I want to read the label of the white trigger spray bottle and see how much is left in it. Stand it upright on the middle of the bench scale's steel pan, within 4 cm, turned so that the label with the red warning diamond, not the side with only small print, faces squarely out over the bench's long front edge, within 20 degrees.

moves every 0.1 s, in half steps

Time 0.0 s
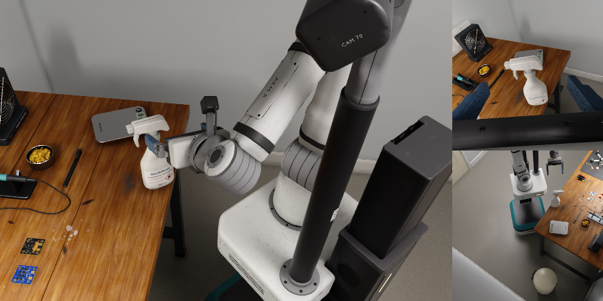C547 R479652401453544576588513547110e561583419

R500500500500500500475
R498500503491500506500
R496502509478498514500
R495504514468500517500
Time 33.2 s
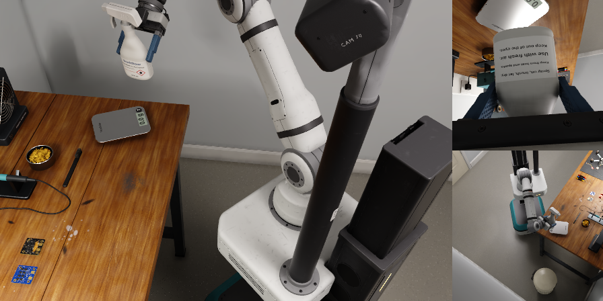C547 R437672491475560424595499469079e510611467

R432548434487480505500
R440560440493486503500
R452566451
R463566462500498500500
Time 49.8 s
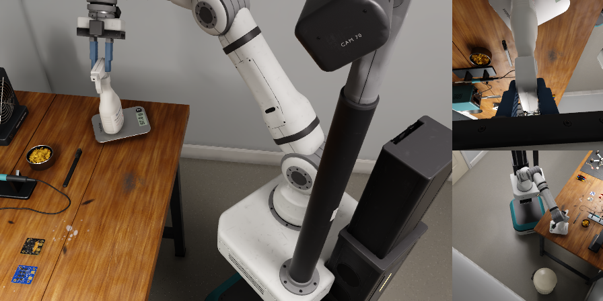C547 R422669473497583445600500494024e500609452

hold
hold
R501500498500500500518
R502498501500500500540
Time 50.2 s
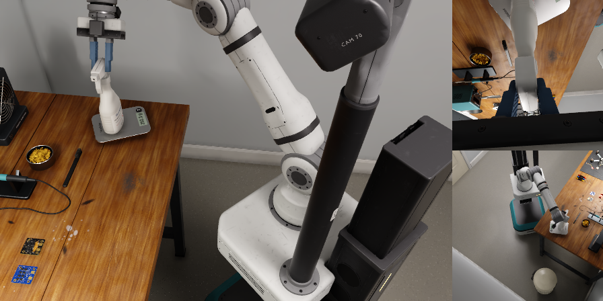C547 R422669473497583445600500494024e500609452

R502482511500500500540
R504462522500500500540
R508448530500500500540
R511440533498500499540
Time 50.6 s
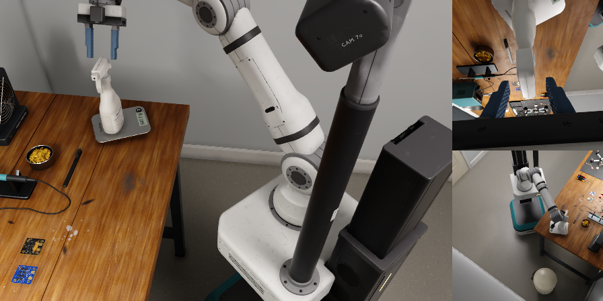C547 R423660478496583445600500494055e500610454

R522432531498500499535
R536430526
R549434510
R553450498
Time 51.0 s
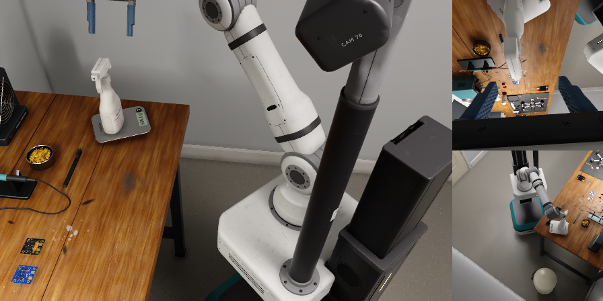C547 R431646483497583444600500494086e503609456

R533472494
R512490496
hold
hold
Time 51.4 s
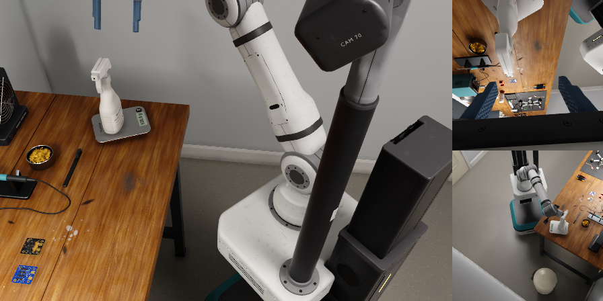C547 R434644482497583444600500494086e507606455

hold
hold
hold
hold
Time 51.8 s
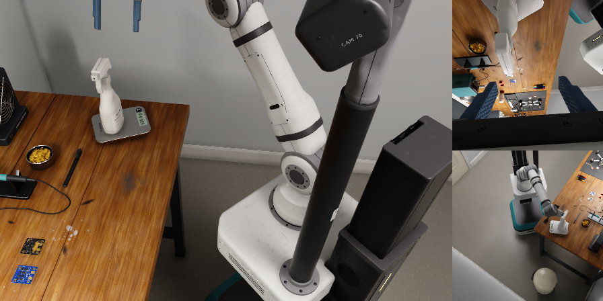C547 R434644482497583444600500494086e506606455

hold
hold
hold
hold
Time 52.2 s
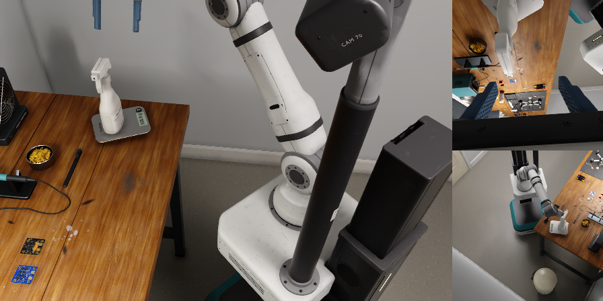C547 R434644482497583444600500494086e506606455

done
